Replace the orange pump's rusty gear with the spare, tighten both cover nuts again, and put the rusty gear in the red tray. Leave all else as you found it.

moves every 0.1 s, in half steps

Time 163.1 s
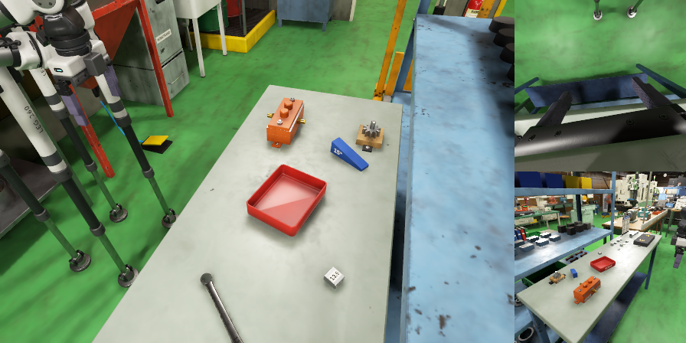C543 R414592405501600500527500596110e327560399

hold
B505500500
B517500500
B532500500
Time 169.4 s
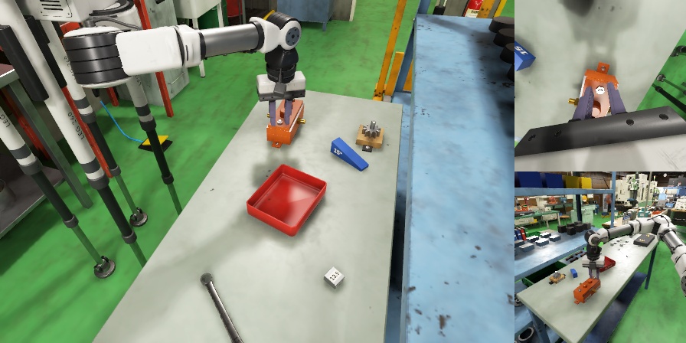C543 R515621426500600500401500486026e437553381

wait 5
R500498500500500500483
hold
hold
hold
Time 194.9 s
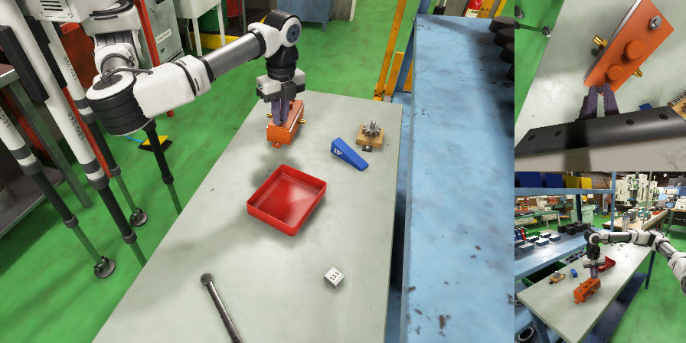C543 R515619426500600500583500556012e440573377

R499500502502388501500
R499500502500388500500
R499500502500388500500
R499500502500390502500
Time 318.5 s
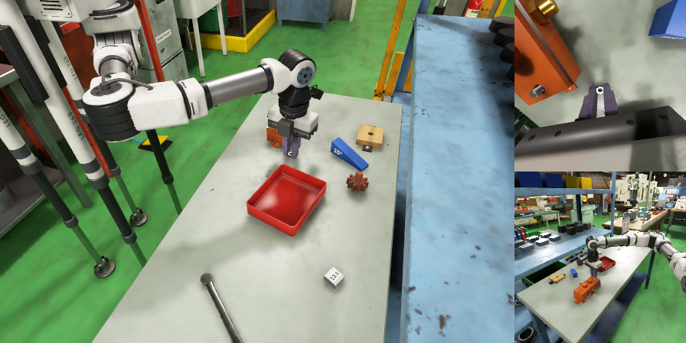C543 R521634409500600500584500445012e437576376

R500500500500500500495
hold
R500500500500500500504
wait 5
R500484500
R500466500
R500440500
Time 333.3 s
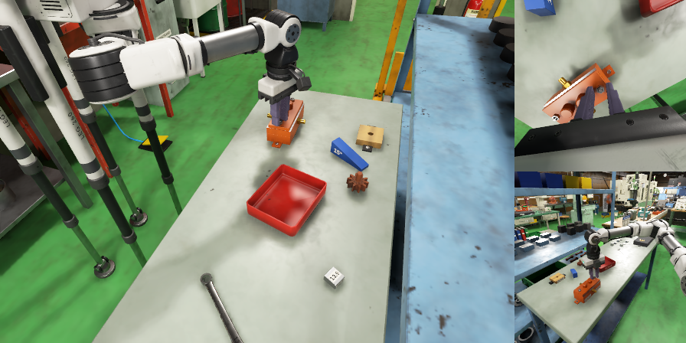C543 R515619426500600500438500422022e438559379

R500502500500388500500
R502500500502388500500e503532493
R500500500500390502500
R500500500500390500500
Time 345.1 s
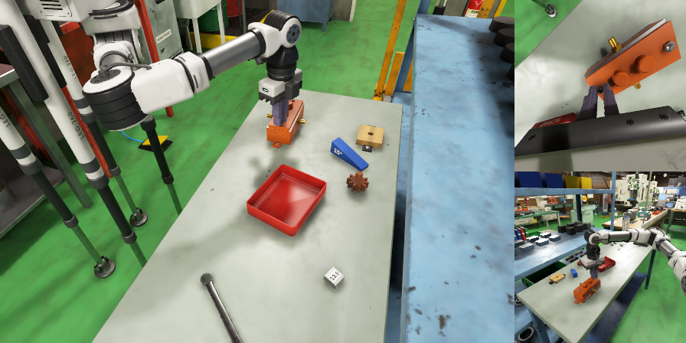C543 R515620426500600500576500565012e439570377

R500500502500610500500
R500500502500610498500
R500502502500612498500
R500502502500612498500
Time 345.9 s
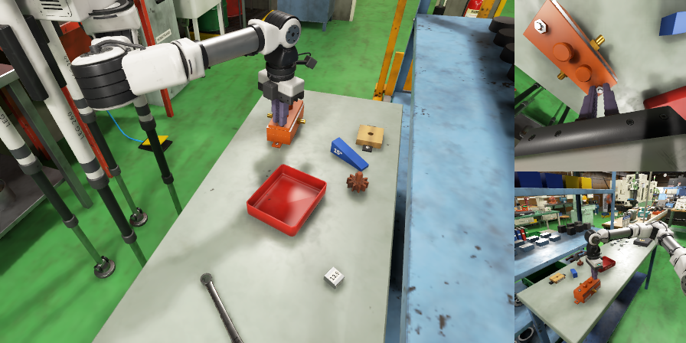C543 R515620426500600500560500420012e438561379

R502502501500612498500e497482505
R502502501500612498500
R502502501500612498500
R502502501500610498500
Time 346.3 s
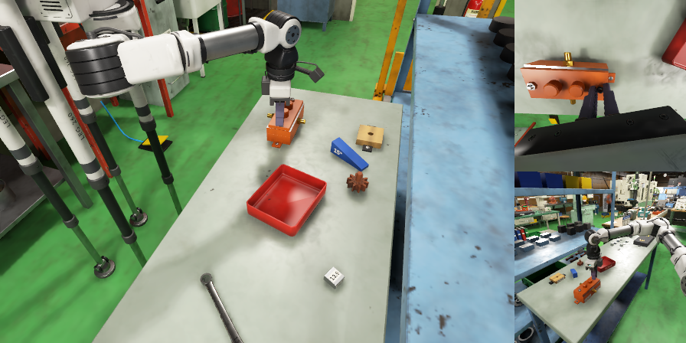C543 R515620426500600500481500402012e437556380

R502502500500610498500
R502502500500612500500e501488504
R502502500498612500500e501506498
R502502500498612500500
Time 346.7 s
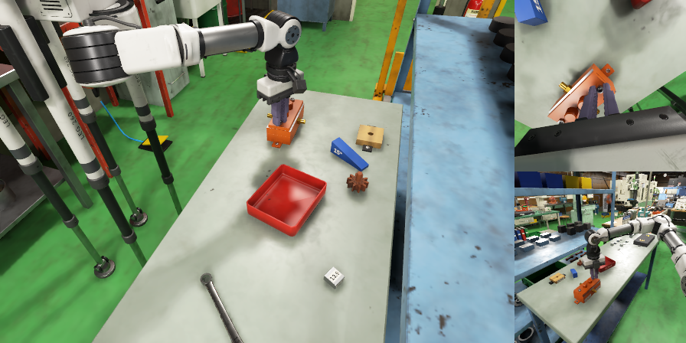C543 R515620426500600500415500447012e437553381

R502502500498610499500e500500500
R500502500498604499500e499508496
R500502500500592500510
R500500500500558500500
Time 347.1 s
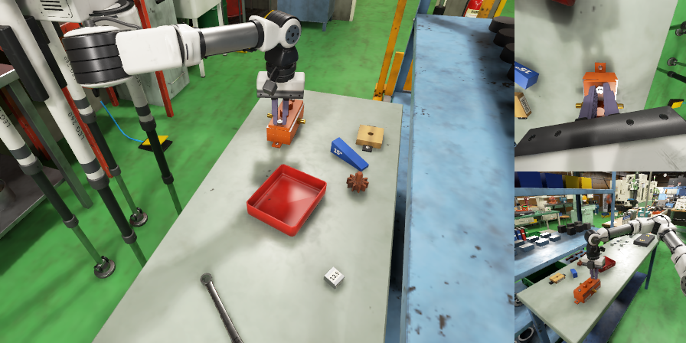C543 R515620426500600500402500520012e437552381

hold
hold
R500502500500492500500
R500500500500460500500
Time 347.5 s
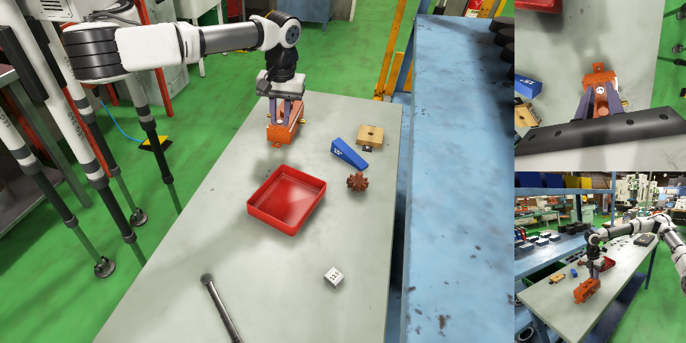C543 R515620426500600500404500527022e437552381

R500500500500424500500
R500500498500402500500
R500500500502394501500e502534489
R500500500500390502500
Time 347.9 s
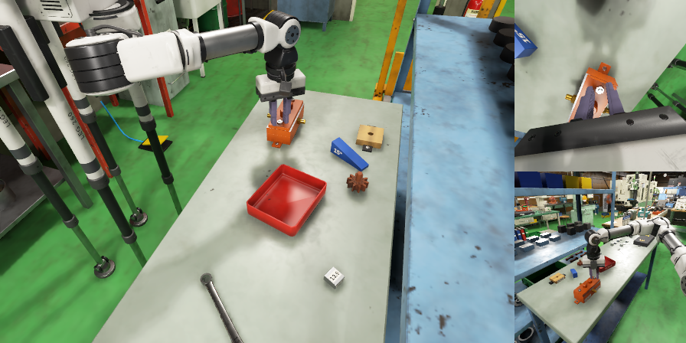C543 R515620426500600500407500463022e437557380

R502500500500388500500
R500500500500388500500
R500500500500388500500
R500500500500388500500
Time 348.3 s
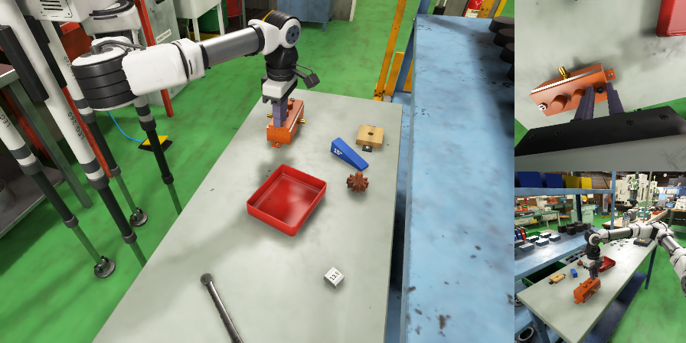C543 R515620426500600500465500406022e438562378

R500500500500390502500e505532495
R500500500500390502500
R500500500500388502500
R500500500500388500500
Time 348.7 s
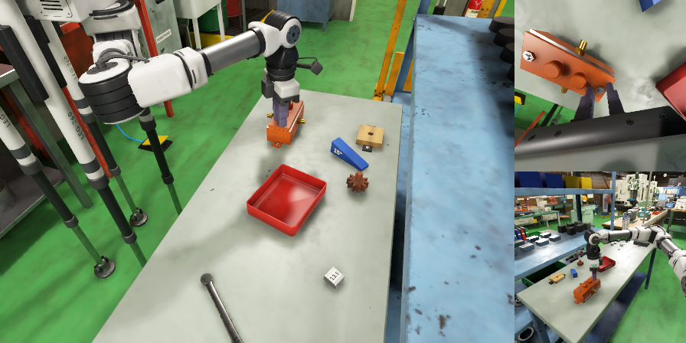C543 R515620426500600500545500411022e439568378

R500500500502388500500
R500500500502390501500
R500500500500390502500
R500500502500388500500
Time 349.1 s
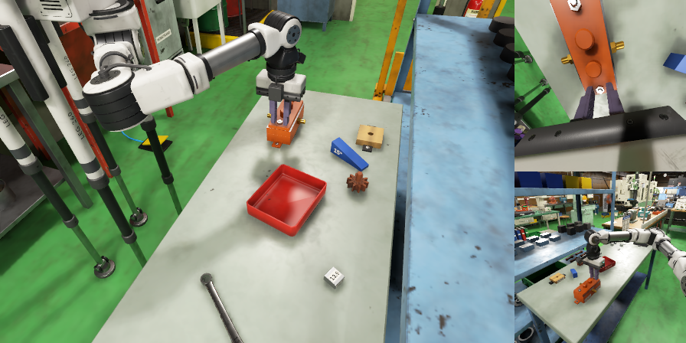C543 R515620426500600500596500472022e440572377

R500502502500388500500
R500500500500388500500
R500500498500388500500
R500500500500390502500e500498500
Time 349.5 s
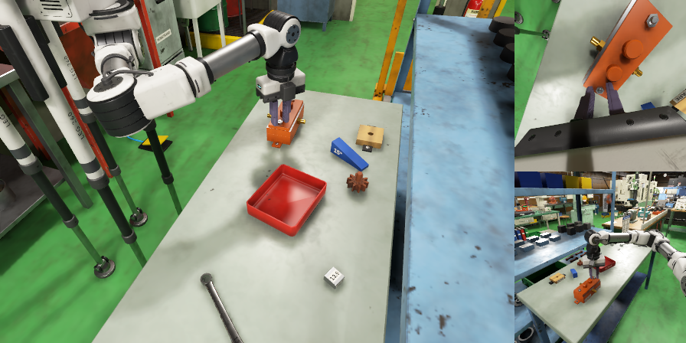C543 R515620426501600500586500552022e440574377

R500500500500390502500e498486500
R500500500500388502500
R500500498500390500500
R502500500500396500500
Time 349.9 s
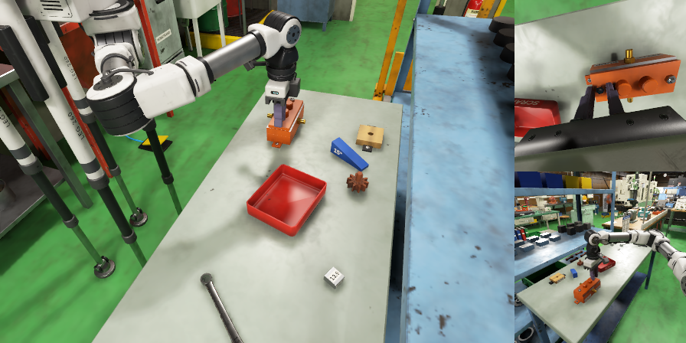C543 R515620426500600500521500598022e440574377

R500500500500408500500
R500500502500442502500
R500500500
hold
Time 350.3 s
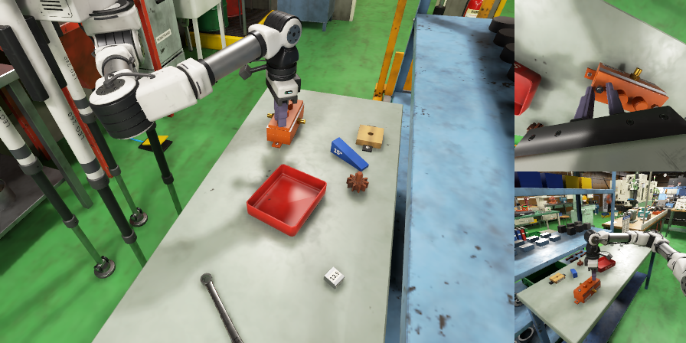C543 R515620426500600500477500597022e441575377

R500500500500500500487
hold
R500500500
hold
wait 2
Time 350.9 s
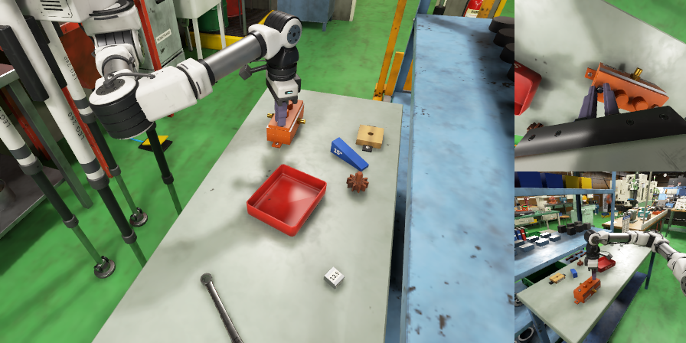C543 R515620426500600500477500597012e440575377

R498500500500500500495
hold
R498500500500500500504
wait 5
R498500500500540500490
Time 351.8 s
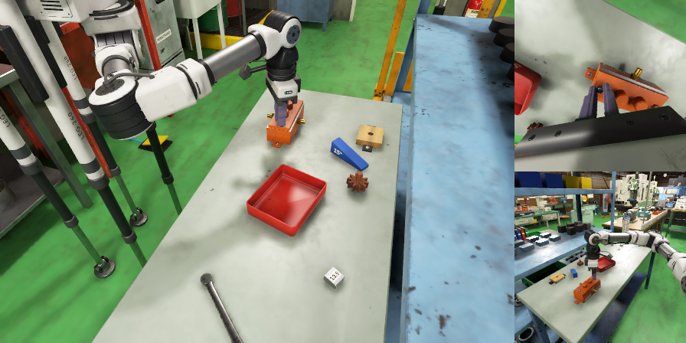C543 R515620426500600500477500597012e440575377

R498500500500580500500
R498500500500602500500
R498500500500608500500
R499500502500612500500
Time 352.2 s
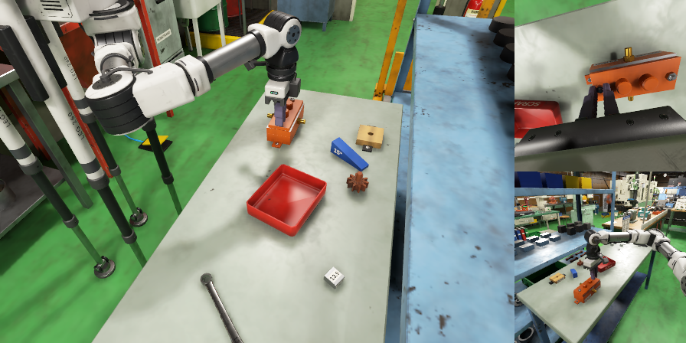C543 R515620426500600500543500590012e440573377

R499500502500612500500
R499500502500612500500
R499500502500612500500
R500500502500612500500
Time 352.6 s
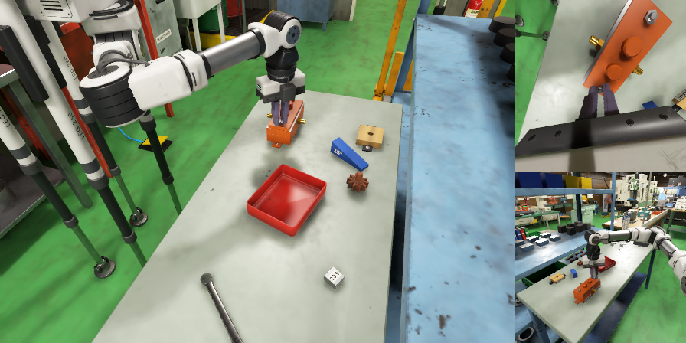C543 R515620426500600500595500530012e439568377

R500500502500614500500
R500502502500614500500
R500502502500612498500
R500502502498612499500e501484504
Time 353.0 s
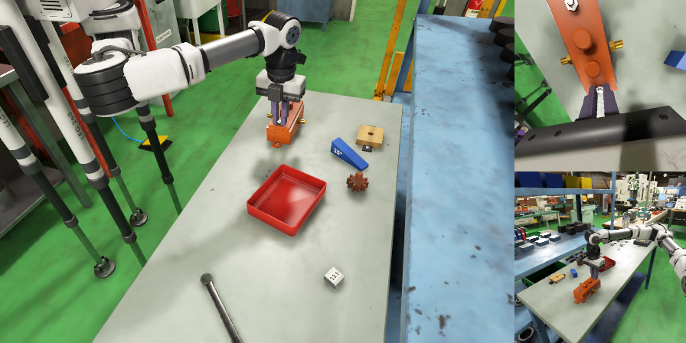C543 R515620426500600500587500450012e438564378

R500500502500612500500
R502500501500610500500
R502502501500610498500
R502502501500612498500
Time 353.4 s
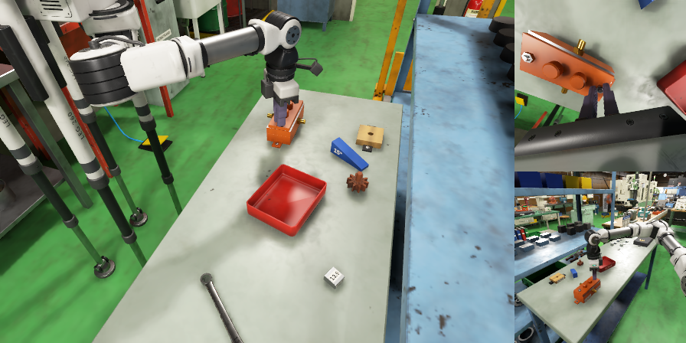C543 R515620426500600500523500403012e438559379

R502502501500612498500
R502502501500612500500
R502502500498612500500
R502502500498610499500e501490504
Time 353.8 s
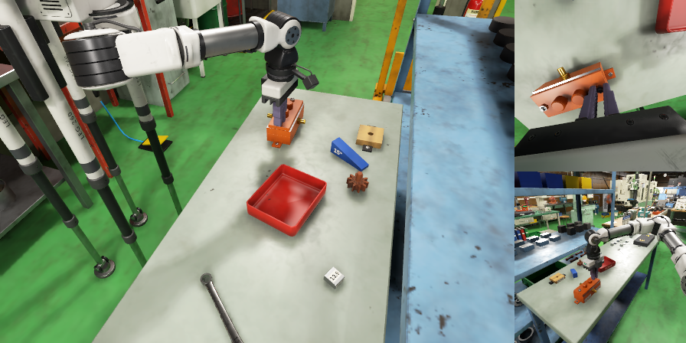C543 R515620426500600500443500418012e437553381

R502502500498610499500e500504498
R502502500500612498500
R502502500500612498500e500496502
R502502500500604500500e501510498
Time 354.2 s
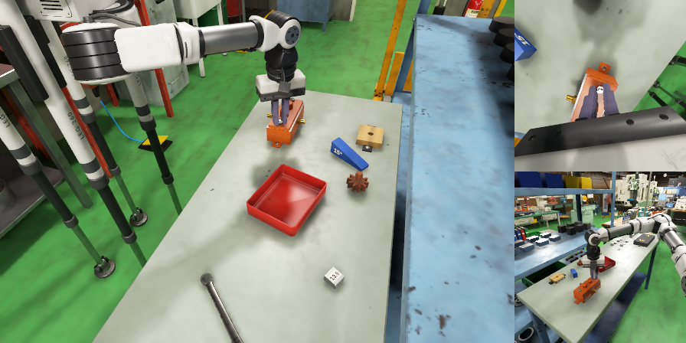C543 R515620426500600500401500485012e437552381

R500502500500592500500
R500500500500556500500
R500500500500522500500
hold
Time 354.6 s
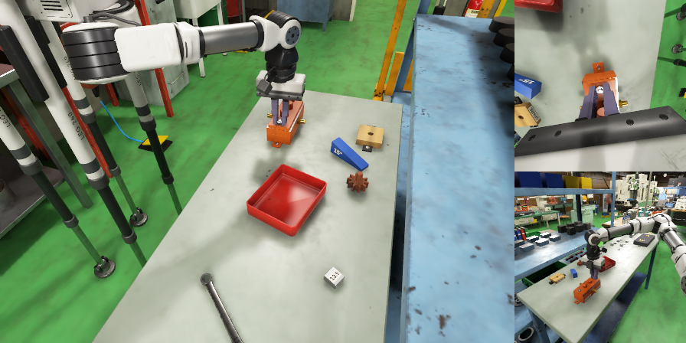C543 R515620426500600500404500528012e437552381

hold
R500500498500496500512
R500500498500490500500
hold
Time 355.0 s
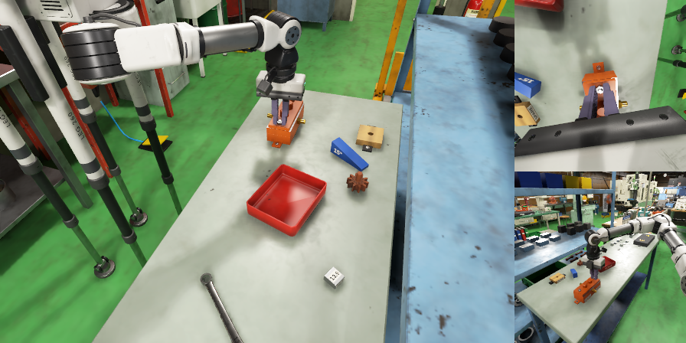C543 R515620426500600500403500525012e437552381

hold
hold
hold
hold
hold
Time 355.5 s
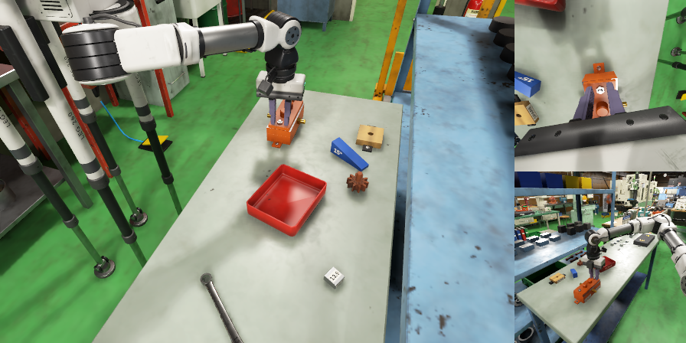C543 R515620426500600500403500524024e437552381

R500484498500496500500
R496468493500490500510
R489462472500470500500e478502493
R484470448500446500500
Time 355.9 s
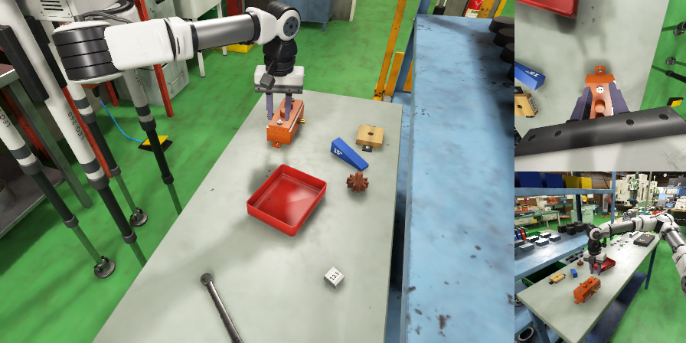C543 R514614422500600500400500508034e434551381

R476484425500422500500
R471494410500404500500
R466500401500396502500
R466500399500394502500
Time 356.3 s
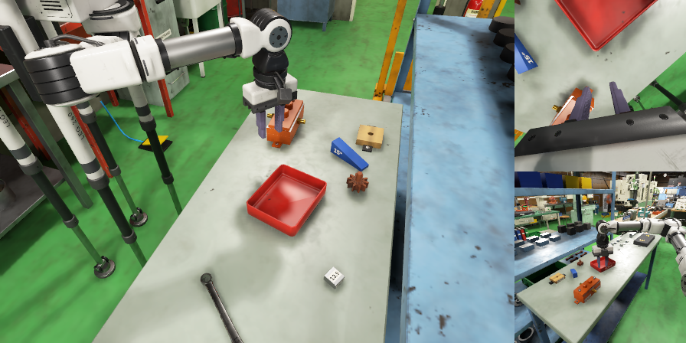C543 R507612402500600500418500442034e422558376

R466500401500394500500
R466500401500394500500
R466500401500394500500
R468500401500392500500
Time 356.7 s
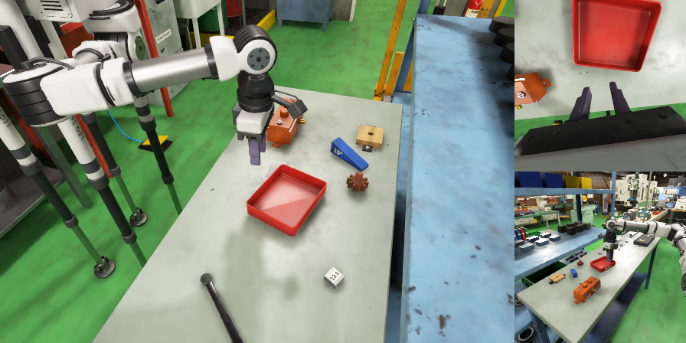C543 R500612381500600500483500402034e411565373

R468500401500392500500
R466500401500394500500
R466500401500394500500
R466500399500394500500
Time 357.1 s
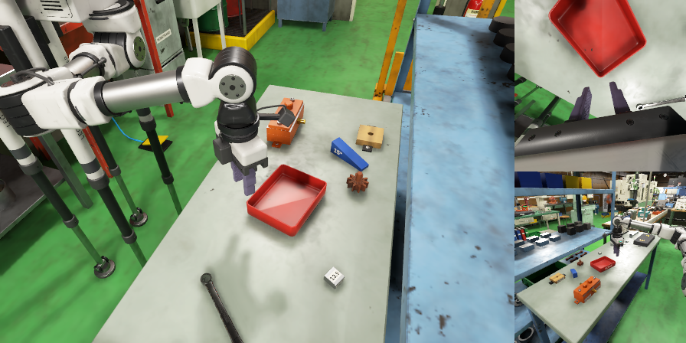C543 R493612359500600500557500418034e405570373

R468500401500392500500
R466500401500392500500
R467500403498396500500
R467502405500398500500
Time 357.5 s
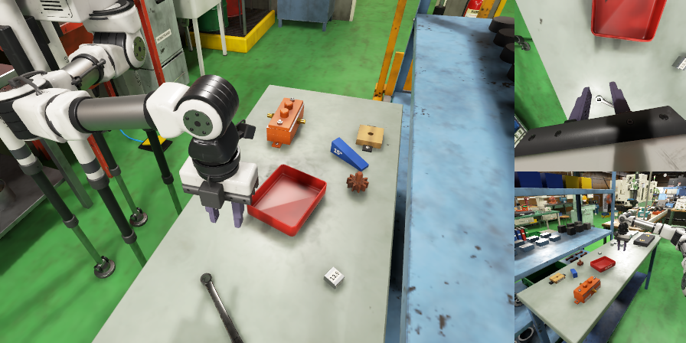C543 R486612338500600500598500481034e403571373

R470504406500398500500
R472512408500402500500
R477532427498422500500
R485552452498446500500
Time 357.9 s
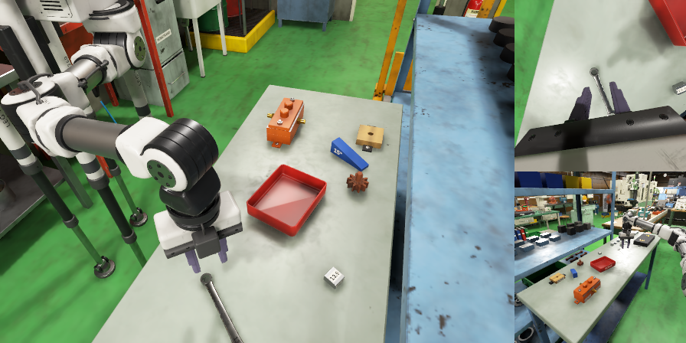C543 R480617321500600500590500543034e407573372

R494554475500470500500
R500544490
R500526500
hold
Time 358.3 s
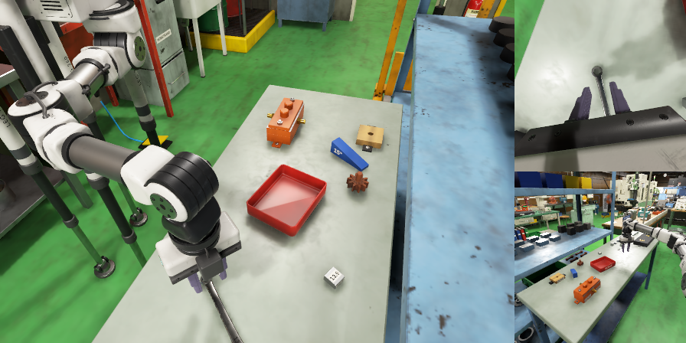C543 R479625319500600500586500551034e407577372

hold
hold
R503510493
R503520487
R504532489
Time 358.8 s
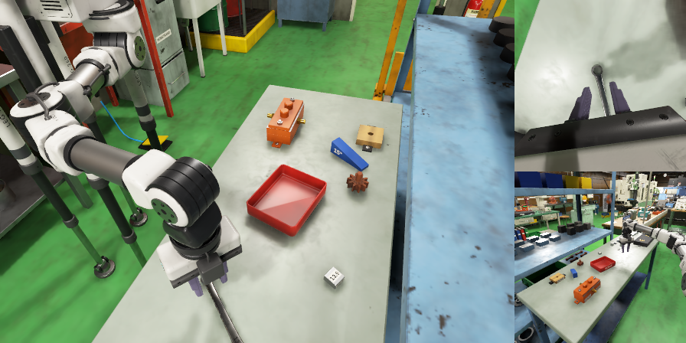C543 R480627317500600500586500550034e408578372

R503536493
R501530496
R500520498
R500510500
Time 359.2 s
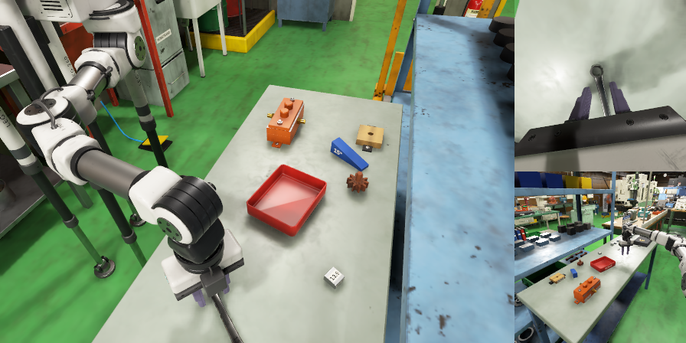C543 R480633316500600500586500550034e409581372

hold
hold
R500500500500502500466
hold
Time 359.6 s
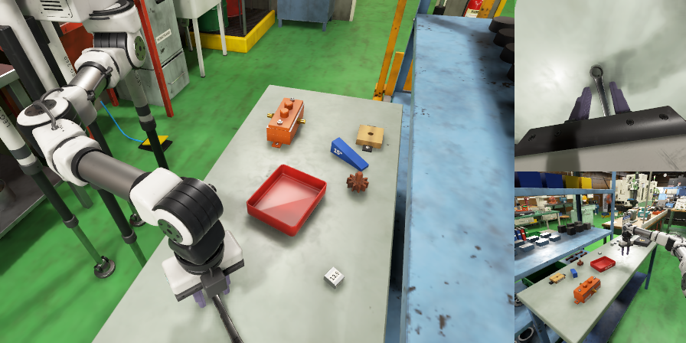C543 R480634316500600500587500550033e409581372

hold
hold
hold
hold
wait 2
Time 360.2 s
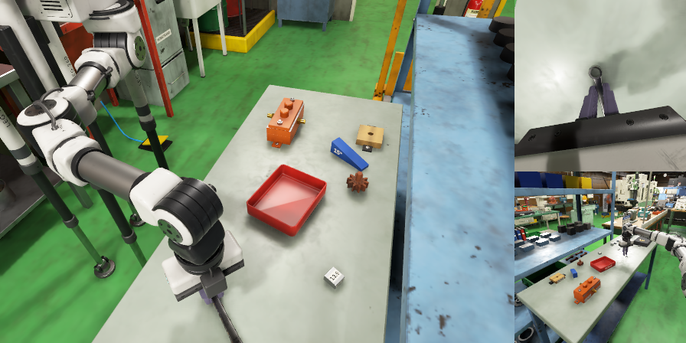C543 R480634316500600500587500550012e409581372

R500482500
R500462500
R500434500
R501416504
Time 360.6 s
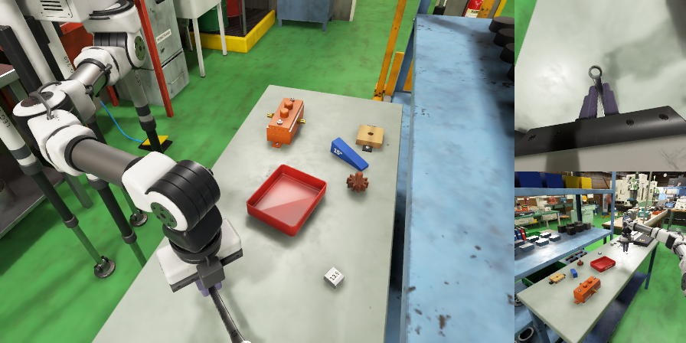C543 R480624316500600500587500550012e409577372

R502418516
R504436534e486478503
R509462564498500500500
R515484591e462488503
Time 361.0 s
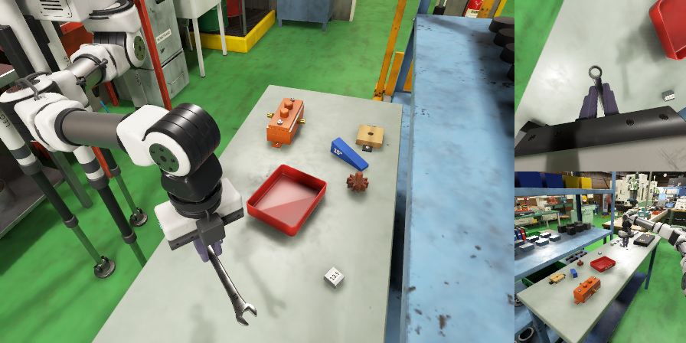C543 R481612327500600499587501550012e406572372

R517496607e460480505
R518500613e466482506
R519502617502498500500e474494504
R519502617e484494504
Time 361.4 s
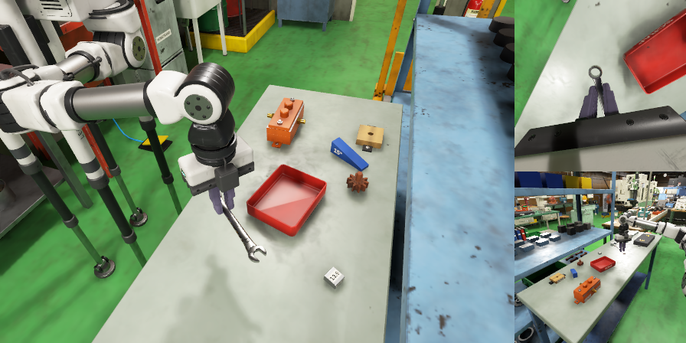C543 R485612351500600499586501551012e399568373

R519502617e492496502
R519500615
R519500617
R519502617
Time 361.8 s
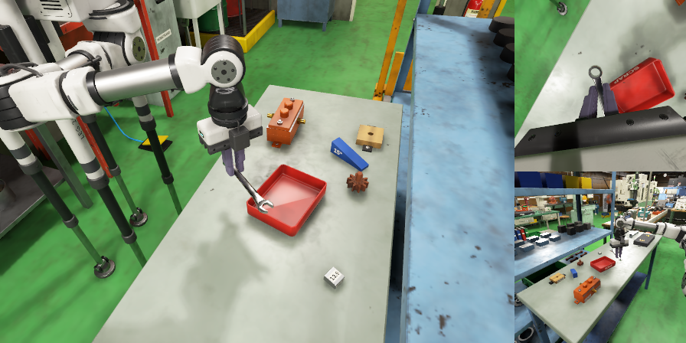C543 R489612376500600499586500551012e399567374

R519500617
R519500617
R519500615
R519500615
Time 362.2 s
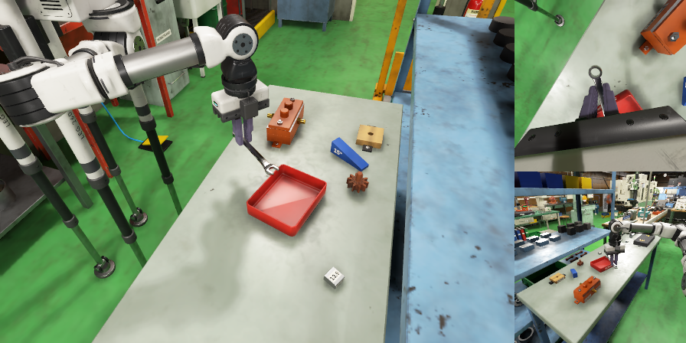C543 R493612400500600500586500550012e406565373

R521500614500498500500
R521500614
R519500615
R519500615
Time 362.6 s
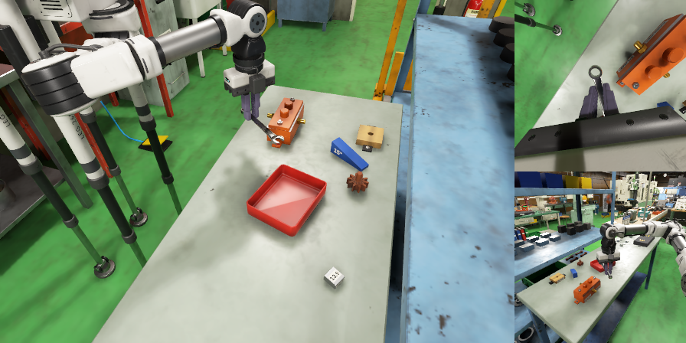C543 R497612425500600500586501551012e420561375

R519500615
R518500613500500498500
R519500615e594488531
R519500615e601500538
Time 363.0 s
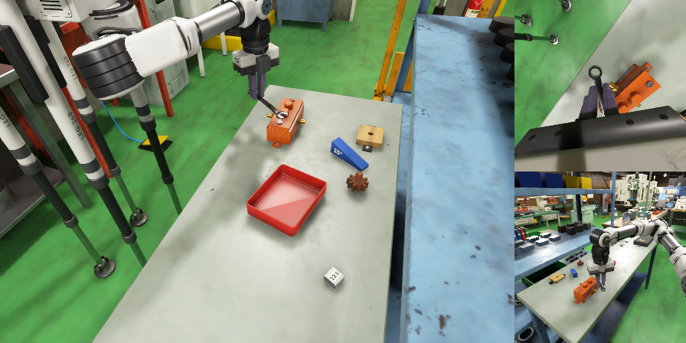C543 R501612450500600499586500551012e440557380

R521500614e602494548
R520500612
R517500607
R517502597
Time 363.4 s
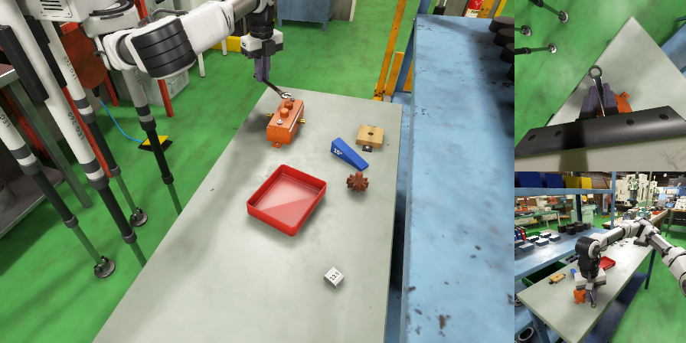C543 R505612474500600499586500551012e461555392

R512514569
R508528543
R503532520
R501524506500498500500
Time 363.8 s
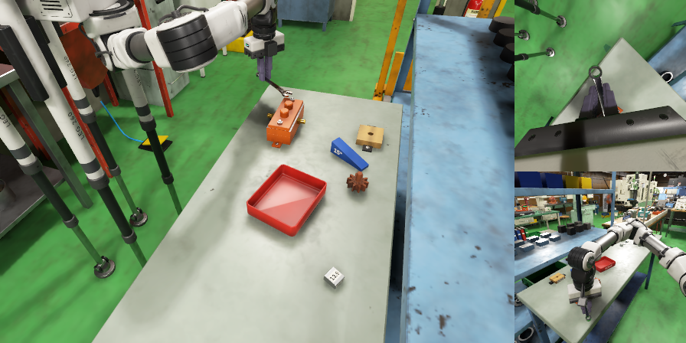C543 R506618482500600499586500551012e470556399

R500514500
hold
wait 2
R501500498
R501504498
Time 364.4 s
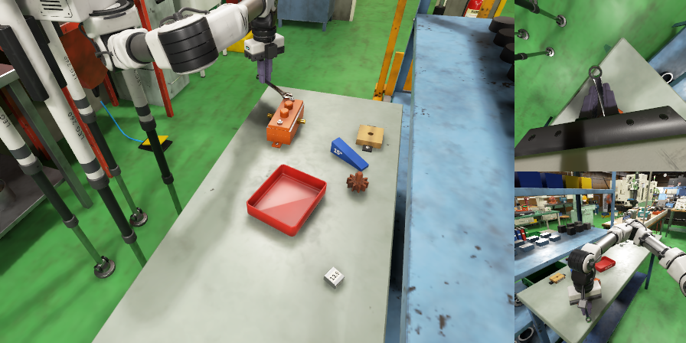C543 R507619482500600499585500552012e470557399

R503506495
R505504495
R507502494
R508500492
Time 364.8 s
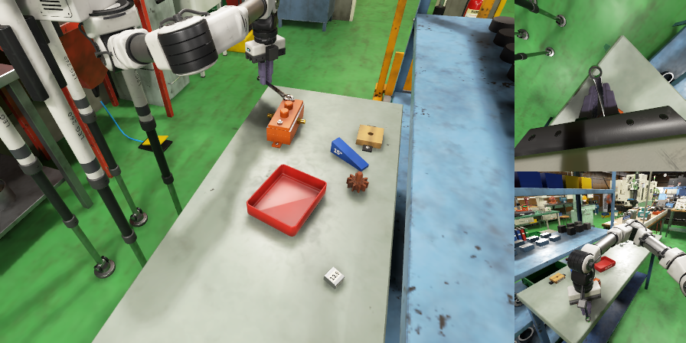C543 R507620481500600499586500551012e470557399

R508500492
R507500494
R507500494
R506500492
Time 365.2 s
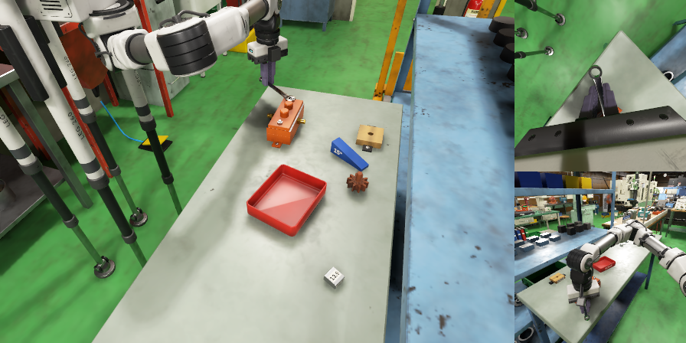C543 R509620480500600499586500552012e470558398

R505500495
hold
hold
R516500507500514498500
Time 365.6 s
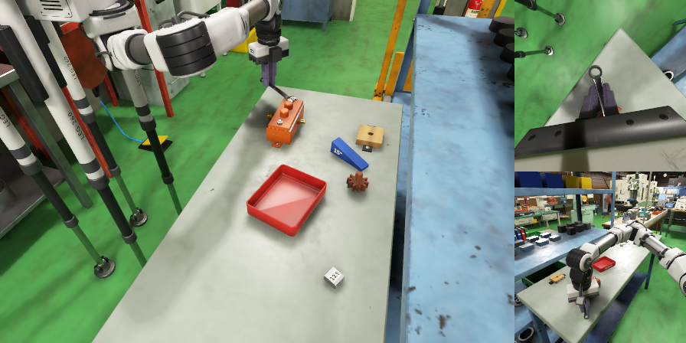C543 R509620479500600499586500552012e469558398

R530500515500530498500
R539498516500538500500
R540498513500538498500
R540500511500536498500
